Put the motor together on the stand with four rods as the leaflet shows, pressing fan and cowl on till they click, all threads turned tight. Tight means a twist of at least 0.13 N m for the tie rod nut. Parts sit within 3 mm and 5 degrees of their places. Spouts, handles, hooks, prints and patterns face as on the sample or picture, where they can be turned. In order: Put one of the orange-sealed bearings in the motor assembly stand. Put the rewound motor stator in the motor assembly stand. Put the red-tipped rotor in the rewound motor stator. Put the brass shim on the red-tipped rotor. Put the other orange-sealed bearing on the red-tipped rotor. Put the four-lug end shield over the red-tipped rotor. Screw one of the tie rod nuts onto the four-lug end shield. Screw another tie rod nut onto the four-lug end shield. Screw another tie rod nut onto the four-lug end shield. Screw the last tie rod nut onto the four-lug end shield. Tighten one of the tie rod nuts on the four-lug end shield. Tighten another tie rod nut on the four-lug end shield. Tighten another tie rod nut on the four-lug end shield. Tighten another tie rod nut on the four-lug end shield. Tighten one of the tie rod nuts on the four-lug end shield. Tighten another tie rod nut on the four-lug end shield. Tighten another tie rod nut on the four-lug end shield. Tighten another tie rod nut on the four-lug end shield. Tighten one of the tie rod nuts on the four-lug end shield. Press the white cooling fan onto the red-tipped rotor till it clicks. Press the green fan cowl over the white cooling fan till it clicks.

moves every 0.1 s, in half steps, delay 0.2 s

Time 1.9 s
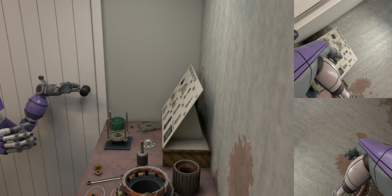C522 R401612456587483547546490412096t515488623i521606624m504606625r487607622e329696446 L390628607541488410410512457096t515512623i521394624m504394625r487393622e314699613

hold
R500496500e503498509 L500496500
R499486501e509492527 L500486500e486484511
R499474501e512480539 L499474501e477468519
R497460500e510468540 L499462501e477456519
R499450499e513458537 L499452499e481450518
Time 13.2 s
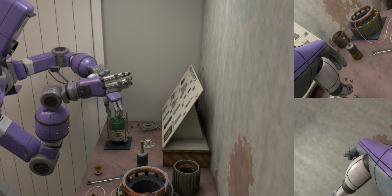C522 R472572480573483567566490426096t515488623i521606624m504606625r487607622e400655480 L457644553508599493428511569043t515483624i524425626m507424625r490460566e382589625

L477540398497524491500
L479538399496524490500
L477538398497522491500e544528447
L479538396497522491500e544528442
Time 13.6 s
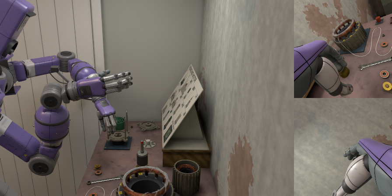C522 R472572480573483567566490426096t515488623i521606624m504606625r487607622e400655480 L452652530513599489442517580043t515483624i524424626m506424625r490460566e391593617

L479538396499524490500e540534440
L480540398499524490500e537538434
L480538398497522489500e533538430
L480536403497520489500
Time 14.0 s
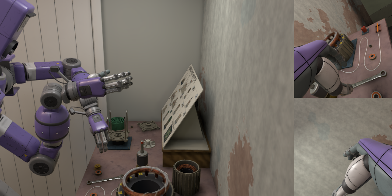C522 R472572480573483567566490426096t515488623i521606624m504606625r487607622e400655480 L448661508518597485458521588043t515482624i524424626m506424625r490460566e400600605

L480534409499520490500
L486526430499516493500
L489520447500512494500
L490518454500510494500
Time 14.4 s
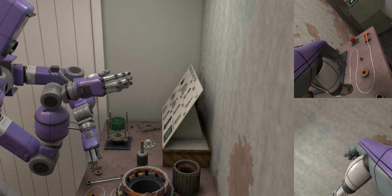C522 R472572480573482567566490426096t515488623i521606624m504606625r487607622e400655480 L444668488522596482473524593043t515482624i524424626m506424625r490460566e406607589

L491514462499508496500
L495508477
hold
hold
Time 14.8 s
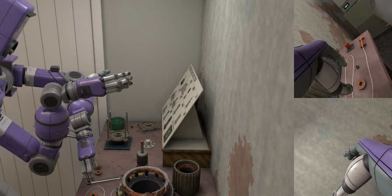C522 R472572480572482567566490426096t515488623i521606624m504606625r487607622e400655480 L442672478524595480481525595043t515482624i524424626m506424625r490460566e408611581

hold
hold
L503508497504500504500
L506516494508500509500
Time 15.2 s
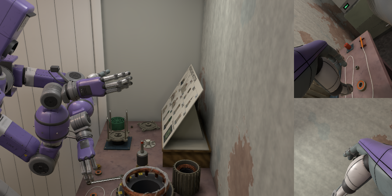C522 R472572480572482567566490426096t515488623i521606624m504606625r487607622e400655480 L442672478524595480481525595043t515482624i524424626m506424625r490460566e408611580

L510530490515500516500
L515542486522500523500
L517546483523500525500e500522434
L513550485521500525500e490560440
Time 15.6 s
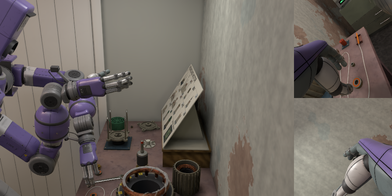C522 R472572480573483567566490426096t515488623i521606624m504606625r487607622e400655480 L443677477515598488479515597043t515482624i524424626m506424625r490460566e410608574

L506548492512500516500e485562461
L503540497506500506500e486548480
L501530501e489534494
L500522500e492526497
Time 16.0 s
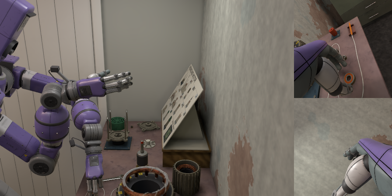C522 R472572480573483567566490426096t515488623i521606624m504606625r487607622e400655480 L445687475500600500478500598043t515482624i524424626m506424625r490460566e409616562

L500512500
hold
hold
Lt500495500i500505500m500505500
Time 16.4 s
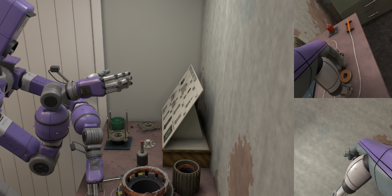C522 R472572480572482567566490426096t515488623i521606624m504606625r487607622e400655480 L445691475500600500478500598043t515483624i524424625m506424625r490460566e407622560

hold
Lm500505500
Lt500495500i500506500m500505500
Lt500495500i500506500m500505500
Lt500495500i500506500m500505500
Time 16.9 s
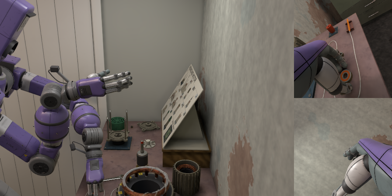C522 R472572480572482567566490426096t515488623i521606624m504606625r487607622e400655480 L445691475500600500478500597036t515480625i524428626m506429625r490460566e407622561

Lt500495500i500507500m500505500
Lt500494500i500507500m500505500
Lt500494500i500507500m500505500
Lt500499499m500500499
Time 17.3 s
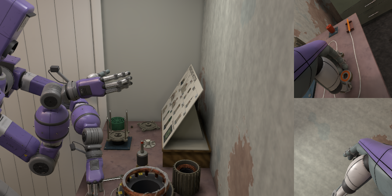C522 R472572480572482567566490426096t515488623i521606624m504606625r487607622e400655480 L445690475500600500478500597027t515477625i524434626m506435626r490460566e407622561

Lt500493498i499504498m500502498r500500499
Lt501488497i499505498m500504498r500500497
Lt501484496i499507497m500506498
Lt502486497r500500497
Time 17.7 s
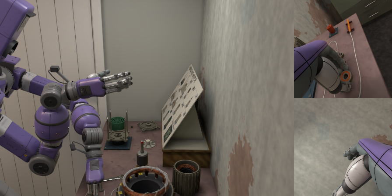C522 R472572480572482567566490426096t515488623i521606624m504606625r487607622e400655480 L445690475500600500478500597024t515476625i524436626m506437625r490460566e407622560

Lr500500497
Lr500500497
Lr500500497
hold
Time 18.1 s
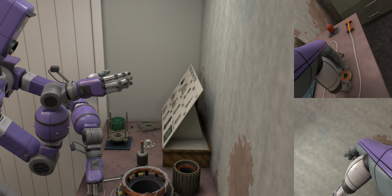C522 R472572480572482567566490426096t515488623i521606624m504606625r487607622e400655480 L445691475501600500478500597023t515475624i525436626m507437625r490460562e407622561

Lr500499497
L500500503
L500492503
L501480510500496500500r500499498e500502517
L504470521500490500500e498504532
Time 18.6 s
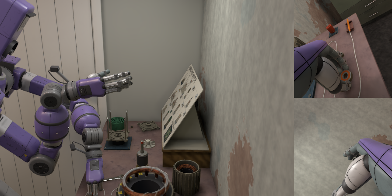C522 R472572480572482567566490426096t515488623i521606624m504606625r487607622e400655480 L445691475500600500478500598023t515475624i525436626m507437625r490459558e407622561

L506466544500482500500e497504555
L508462564500476500500e498494574
L512458582500468500500e496482586
L513454589500464500500e492474588
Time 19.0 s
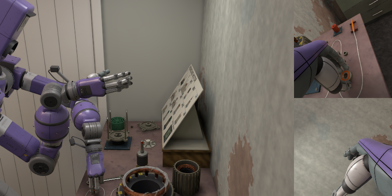C522 R472572480572482567566490426096t515488623i521606624m504606625r487607622e400655480 L446685480501600500471500596023t515475624i525436626m507437625r490458556e407622567

L514450597500462500500e486470590
L513450598500462500500e479472586
L513452598501462501500e475474579
L514450602500460503500e473472576
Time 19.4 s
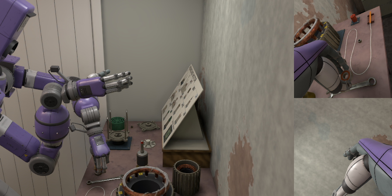C522 R472572480572482567566490426096t515488623i521606624m504606625r487607622e400655480 L449675499501600500447500585023t515475624i525436626m507437625r490458556e405617587

L513450601499460501500e470472570
L514450599500460500500
L514448599501460501500
L513452598501462501500
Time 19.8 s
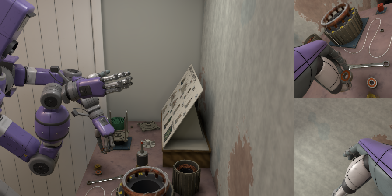C522 R472572480572483567566490426096t515488623i521606624m504606625r487607622e400655480 L451664521501600500425501566023t515475624i525436626m507437625r490458556e399612604

L514450597500462500500
L514450599500460500500e465468544
L513450598501462501500e468466539
L514450602503460500500e465468539
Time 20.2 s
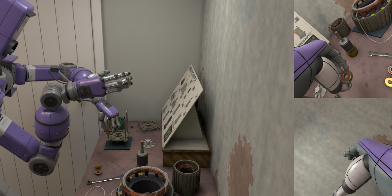C522 R472572480572482567566490426096t515488623i521606624m504606625r487607622e400655480 L454653542501600500409501541023t515475624i525436626m507437625r490458556e391606616

L514452599501460499500
L516452601500458500500
L513480589501462501500
L510522568501472501500
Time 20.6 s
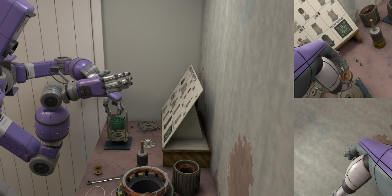C522 R472572480572483567566490426096t515488623i521606624m504606625r487607622e401655480 L457642564501600500401501512023t515475624i525436626m507437625r490458556e383600624

L506556538500484500500
L502568517e491524503
L500562503501498499500e497520500
L500544500
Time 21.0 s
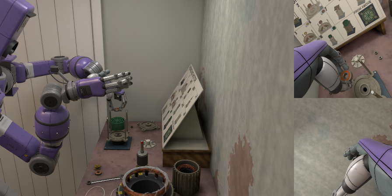C522 R472572480572483567566490426096t515488623i521606624m504606625r487607622e400655480 L459645579500600500400500491023t515475624i525436626m507437625r490458556e379601627

L500524497
L500506497
hold
L500500500
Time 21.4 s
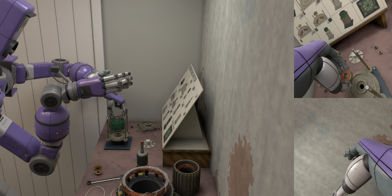C522 R472572480572483567566490426096t515488623i521606624m504606625r487607622e401655480 L460654579501600501401501490023t515475624i525436626m507437625r490458556e378605627

hold
L500504500
L500512500501500501500
L500522503
L500532503501500501500
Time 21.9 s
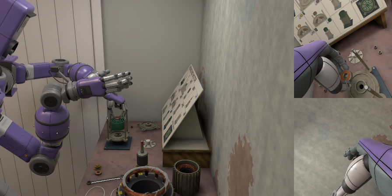C522 R472572480572482567566490426096t515488623i521606624m504606625r487607622e401655480 L460655579501600501401501490023t515475624i525436626m507437625r490458556e378605627

L500546500t503487497i498508498r499499500
L499558499
L500558500
L500550500
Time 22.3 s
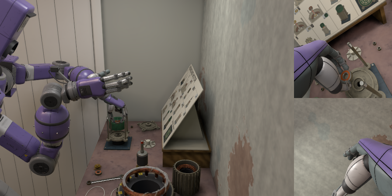C522 R472572480572483567566490426096t515488623i521606624m504606625r487607622e400655480 L459662579500600502401500490023t515475624i525436626m507437625r490458556e379608627

L500540500e502512496
L500528500
L500516500
L500514500t500486497m499504499
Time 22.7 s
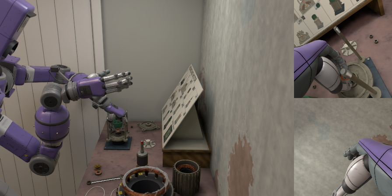C522 R472572480572483567566490426096t515488623i521606624m504606625r487607622e401655480 L459673579500600502401500490023t517475624i524436626m507437625r489457556e379613625

L500510500
hold
hold
hold
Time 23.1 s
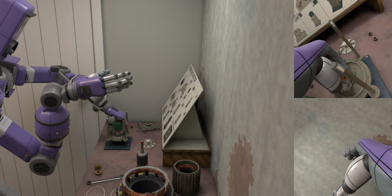C522 R472572480572482567566490426096t515488623i521606624m504606625r487607622e401655480 L459676579500600502401500490023t516475624i524436626m506437625r489457556e379614625

L500498500t501493499i499504499m500503499
Lt501500500i500501500m500501500
L500498500t500501500i500499500m500499500
L500498500t500501500i500498500m500498500
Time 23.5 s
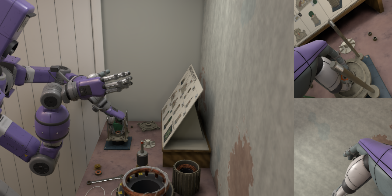C522 R472572480572482567566490426096t515488623i521606624m504606625r487607622e401655480 L459676579500600502401500490024t515475625i524436626m506437625r489457556e379614625

L500492500t500501500i500497500m500497500
L500486500t500502500i500497500m500497500
L500484500t500503500i500494500m500494500r500502504
L500486500t499501500i500496500r500501505
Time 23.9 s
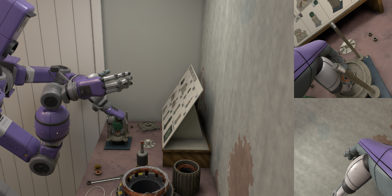C522 R472572480572482567566490426096t515488623i521606624m504606625r487607622e401655480 L459675579500600502401500490028t516477625i524433626m506434626r489457556e379614625

L500492500t499499500r501501505
Lr501501505
Lr500501505
Lr500501504
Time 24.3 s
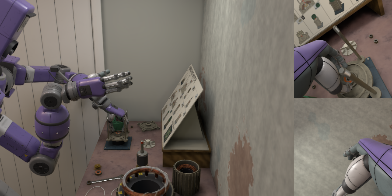C522 R472572480572482567566490426096t515488623i521606624m504606625r487607622e401655480 L459673579500600502401500490034t515478625i524429626m506429626r490458561e379613625

Lt500496500i500505500m501503500
Lt500494500i500508500m501509500
L500502500t500494500i500508500m500505500
Lt500494499i500507499m500506499
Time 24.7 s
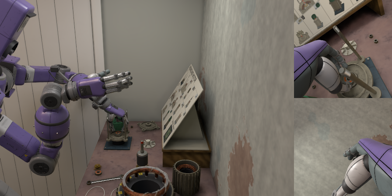C522 R472572480572482567566490426096t515488623i521606624m504606625r487607622e401655480 L459673579500600502401500490030t515476625i524431626m506430626r490460566e379613625

L500504500t500495500m500504500
L500504500497500500500t500497499i499503499m500502499
L500504500t501494498i499504499m500503499r500500498
L500502500497500500500t500500499i499500500m500501500r500500501
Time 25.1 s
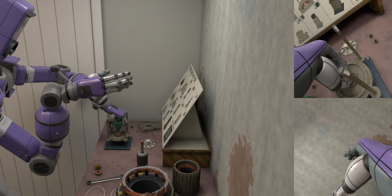C522 R472572480572482567566490426096t515488623i521606624m504606625r487607622e401655480 L459673579500600502401500490015t515469624i524439625m507438625r490460566e379613625

L499504499497500500500t500497500i500501500m500502500r500500499
L499508499t500494499i500502499m500503499r500500498
L499512501t501491498i500504499m499504498r500500497
L499514501t500503501i500499501m500499501r500500502
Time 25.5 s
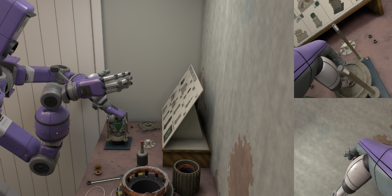C522 R472572480572482567566490426096t515488623i521606624m504606625r487607622e401655480 L459674579500600500401500490010t515466623i523441625m506440625r490460565e378613626

L499518501t499507502i500497501r500500503
L499522501t499509503i500497501m500496502
L499526501t499510503m500496502
hold
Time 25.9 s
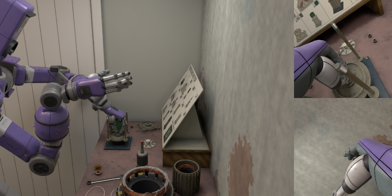C522 R471572480572482567566490426096t515488623i521606624m504606625r487607622e400655480 L459676579500600499401500490006t515462623i523440625m506442624r490460566e378614625

Lt499509503m500497502
Lt499510503i500501500
Lt499511503m501496502
L496520501t499511502
L496512501t499512502
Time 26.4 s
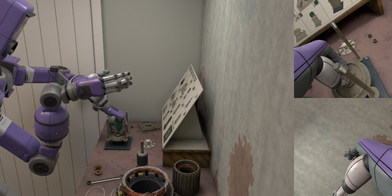C522 R471572480572482567566490426096t515488623i521606624m504606625r487607622e400655480 L460676579501600499401501490008t515463624i524439626m506440625r490460566e378615625

L494498500t499513502m500501499
L496476501
L499452501t500504501m499502499e500472506
L500428500t501495499e501460507
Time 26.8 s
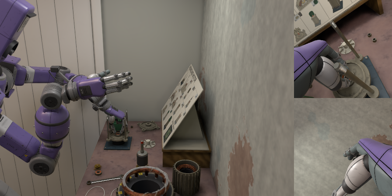C522 R472572480572483567566490426096t515488623i521606624m504606625r487607622e400655480 L459675579499600499401499490019t514473625i524440626m507437626r490460566e378614625

L500412500t501492499
L500406500
L500406500
L500424500
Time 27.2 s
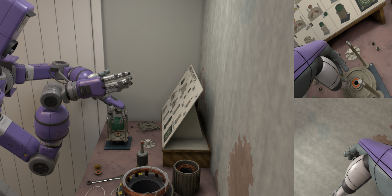C522 R472572480572482567566490426096t515488623i521606624m504606625r487607622e400655480 L459659579500600499401500490015t515469625i524440626m506439625r490460566e378608627

L501438501
L501458501
L500470500e503480500
L500484500
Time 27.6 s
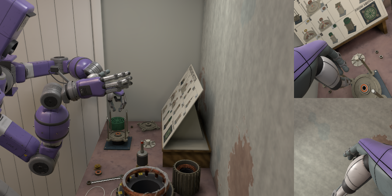C522 R472572480572482567566490426096t515488623i521606624m504606625r487607622e400655480 L459643579500600499401500490013t515467625i524440626m506439625r490460566e378601628

hold
hold
hold
hold
hold
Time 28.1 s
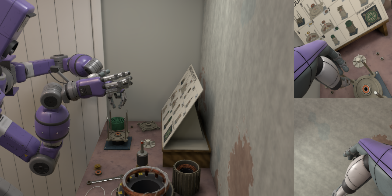C522 R472572480572482567566490426096t515488623i521606624m504606625r487607622e401655480 L459640579500600500401500490013t515467625i524440626m506439625r490460566e378598628

B503499496
B515497487
B530493474
B543489462
B551487455
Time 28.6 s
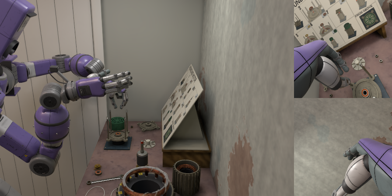C522 R473571476574482565564490424096t515488623i521606624m504606625r487607622e402655479 L463640576501600499400500492013t515467625i524440626m506439625r490460566e383598627

B554487452
B549488456
B539490465
L494498500 B525493477
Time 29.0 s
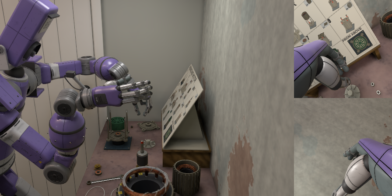C522 R491572455582483554554490416096t515488623i521606624m504606625r487607622e418655468 L494641555500600500400500506013t515467625i524440626m506439625r490460566e417598617

B509498491
hold
hold
hold
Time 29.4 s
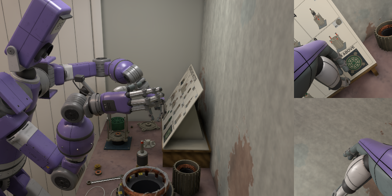C522 R497572444585483550549491413096t515488623i521606624m504606625r487607622e427655460 L506641544499600500401499512013t515467625i524440626m506439625r490460566e438598609

hold
hold
hold
hold
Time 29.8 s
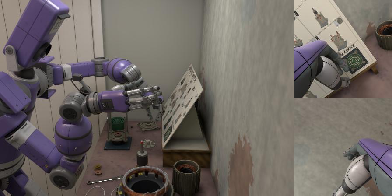C522 R496572445585483550549490413096t515488623i521606624m504606625r487607622e426655461 L505641545500600500401500511013t515467625i524440626m506439625r490460566e436598609

hold
hold
Lt500503500i501495500m500499500
Lt499520502i501479500m501486501r500500506
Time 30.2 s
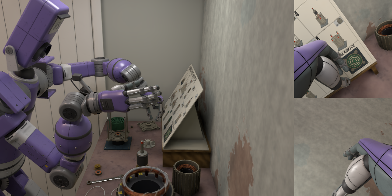C522 R496572445585483550549490413096t515488623i521606624m504606625r487607622e426655461 L505641545500600500401500511013t515467625i524440626m506439625r490460566e437598609

Lt499541499i501456496m500461499r498489531
Lt500554489i501441484m499443489r496448548
Lt500547483i498452481m498451485r496420533
Lt500529485i496473485m498472487r498423506
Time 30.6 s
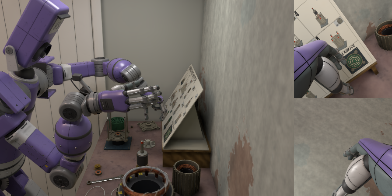C522 R496572445585482550549490413096t515488623i521606624m504606625r487607622e427655461 L505641545500600500401500511070t514495626i525408625m506413627r489457587e437598609

Lt500515488r502457490
Li498498498m499493495
Lr501495496
Lt500499500i500502501m500499499r500499500
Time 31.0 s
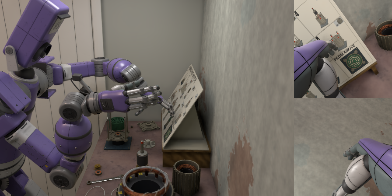C522 R496572445585482550549490413096t515488623i521606624m504606625r487607622e427655461 L505641545500600500401500511096t515535608i521370608m504374612r487373607e437598609

L500494500t500493506i500507506m500508507r500506505
L500484500t500488510i500512510m500512510r500511509
L500462500i500512509m500511508r500512509
L500440500499502499500t500492506i500506504r500504504
